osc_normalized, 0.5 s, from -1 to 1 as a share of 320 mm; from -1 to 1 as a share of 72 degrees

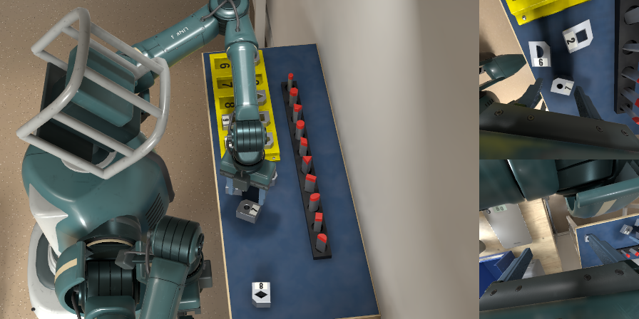R 180 -282 304, 0 0 -100, 0 100 0, 110. L 323 89 44, -1 0 -100, 88 -48 -1, 62. Base. Camera 218 -812 1429, 6 58 -81, 99 -11 -1

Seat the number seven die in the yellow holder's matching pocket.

[0.000, 0.000, 0.000, 0.000, 0.000, 0.000, -1.00, 0.000, -0.033, -0.025, 0.004, -0.006, -0.010, -0.12, 0.000, 0.000, 0.000]
